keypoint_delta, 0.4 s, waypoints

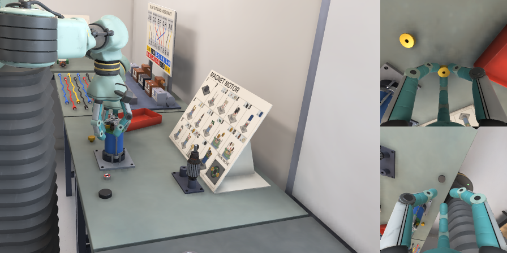R -178 377 913, 0 100 0, -98 0 -20, 30, tips 0 -23 147, 20 11 147, -19 11 146. L -228 542 1331, 0 100 0, -20 0 98, 20, tips 0 18 146, 16 -8 147, -15 -9 146. Base. Camera 1378, 3 36 93, 100 -8 0

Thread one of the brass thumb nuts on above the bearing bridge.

R500500500504500501496500499t500501499i500500500m501500500 L500496500503501485497501514t500495498i491504496m508505496 B500500500
